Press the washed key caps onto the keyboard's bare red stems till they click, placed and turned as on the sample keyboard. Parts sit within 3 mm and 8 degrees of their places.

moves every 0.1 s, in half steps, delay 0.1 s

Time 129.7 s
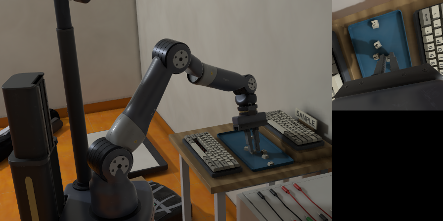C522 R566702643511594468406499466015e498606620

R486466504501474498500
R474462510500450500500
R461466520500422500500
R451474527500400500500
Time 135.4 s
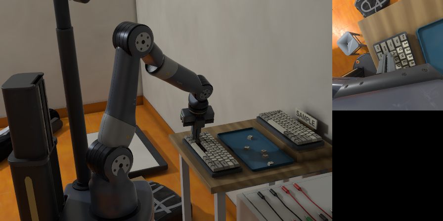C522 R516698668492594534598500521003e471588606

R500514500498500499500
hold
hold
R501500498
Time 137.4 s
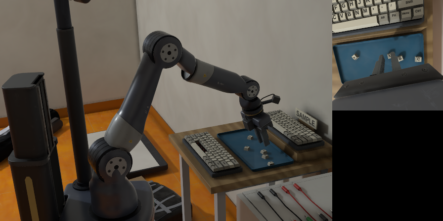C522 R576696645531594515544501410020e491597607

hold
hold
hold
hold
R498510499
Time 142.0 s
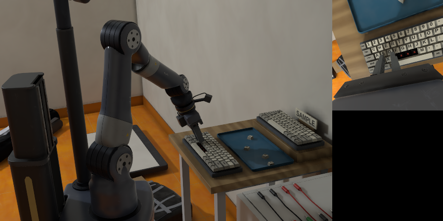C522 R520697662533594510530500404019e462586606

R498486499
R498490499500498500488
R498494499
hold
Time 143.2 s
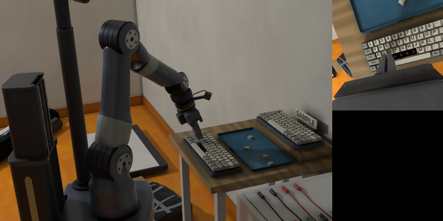C522 R520696662533594510530500405004e461586605

R500506497501502498500
R500502497501508498500
R500502497500514500500
R500502497
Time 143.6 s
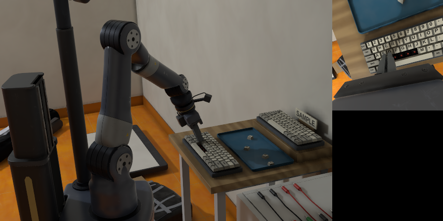C522 R520697662533594510529500404004e462586606

hold
R500508497
R500514497
R498516496
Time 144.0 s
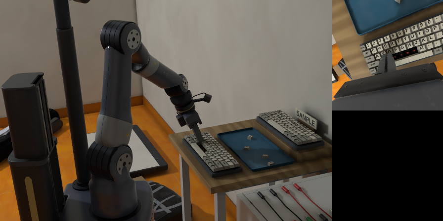C522 R520697662534594509524500403004e462586607

R500514497
hold
hold
R500500497
R502488494499498502516
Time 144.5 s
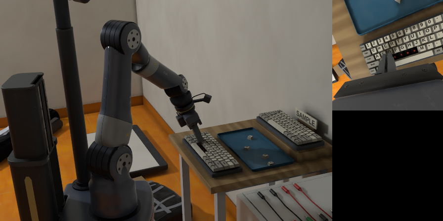C522 R520698662534594509524500403004e462586607

R518478486500486500500
R538476474502470501500
R555482462502456501500
R566488455500446500500
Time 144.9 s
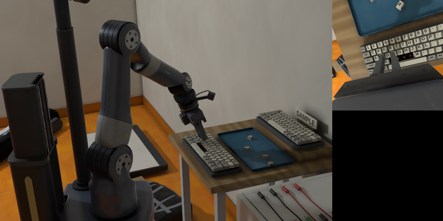C522 R524694659532594512535500406020e462585603

R570492453500442500500
R568496452500442500500
R570498450500440500500
R574500449501436498500
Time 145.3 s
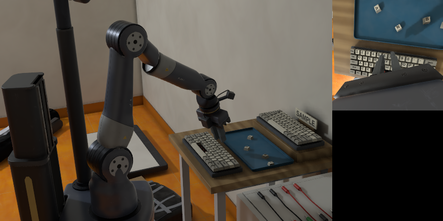C522 R539693649524594524570501428020e468586599

R585500440501428498500
R591500437500424497500
R596502430500418497500
R585506434500426500500
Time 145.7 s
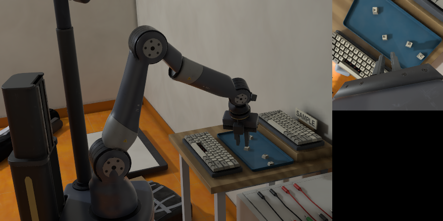C522 R558693636509594533596500472020e484591597

R573516443500438500500
R551518461500454497500
R527512478500474497500
R510504490500490500500
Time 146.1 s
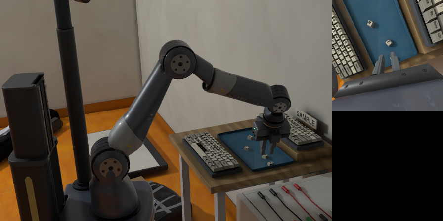C522 R574696624493594534598500519020e503602594

hold
R498500499
hold
hold
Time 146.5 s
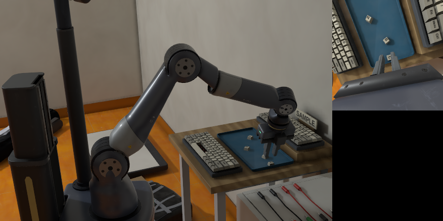C522 R575697623491594534597500524020e505604594

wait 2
R500512500
R500526500
R500528500
R498522499
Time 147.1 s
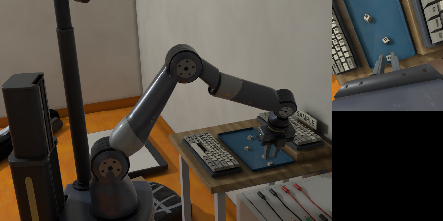C522 R576699623492594533597500524020e506605594

R498514499
R498506499500500497492
hold
R498498499500500500500
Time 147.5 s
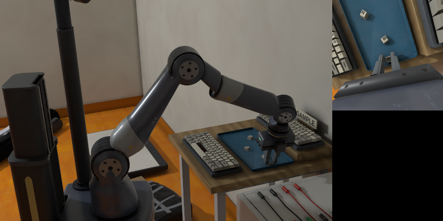C522 R576703623492594533597500524016e507606594

hold
R498496499
R498486499
R496474502
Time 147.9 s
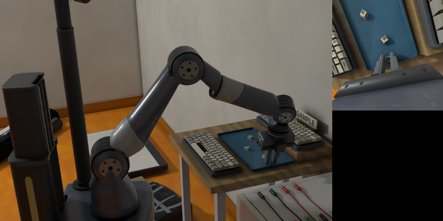C522 R576703623492594533597500524016e507606594

R481464511
R460462522500498500500
R431466540500496500500
R408474555
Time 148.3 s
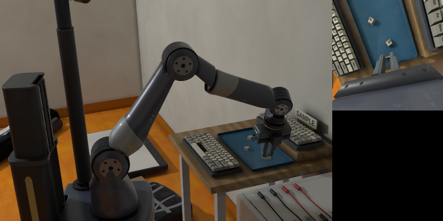C522 R572696626492594533597500524016e502602595

R398482562500496500500
R395488562
R395494562502496501500
R395498562
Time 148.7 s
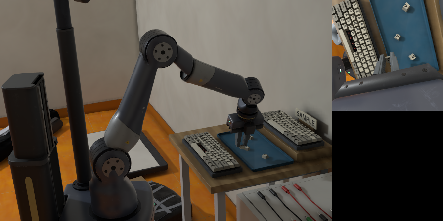C522 R550692639492594533596499526016e487592599

R394500564500496500500
R399502560
R415506550
R437508535502498501500
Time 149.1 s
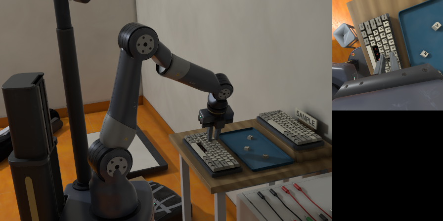C522 R528693653491594532596499529016e473587601

R460506522
R483504509
hold
R500500500
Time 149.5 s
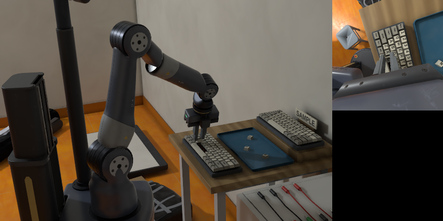C522 R518694659490594533596499530016e469587602

R500498500
hold
hold
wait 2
R501506496
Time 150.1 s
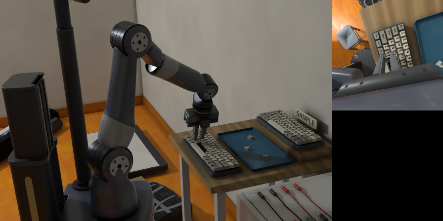C522 R518694659490594533596500530016e469587602

R501512496
R501514496
R500512497
hold
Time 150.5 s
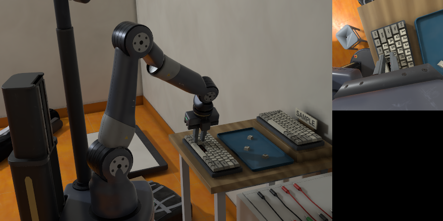C522 R519697658490594533596500530016e470587603

R500502500500500500510
R500500500500500500503
hold
R498492499
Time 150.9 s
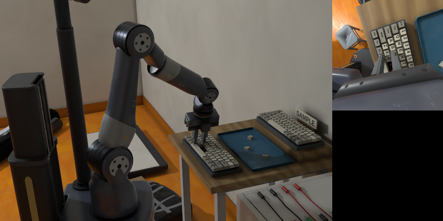C522 R519698659490594533596500530019e471587603

R500488497
R500488497
R498490499500500500488
hold
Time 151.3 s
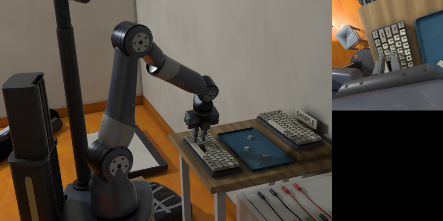C522 R519696658490594533596500530015e470587602

hold
hold
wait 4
R501506498
R501514498
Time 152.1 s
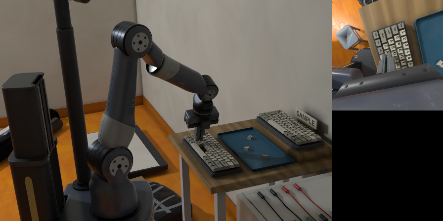C522 R518695659490594533595500530003e470587602

R498518499
R498518499
R498514499
hold
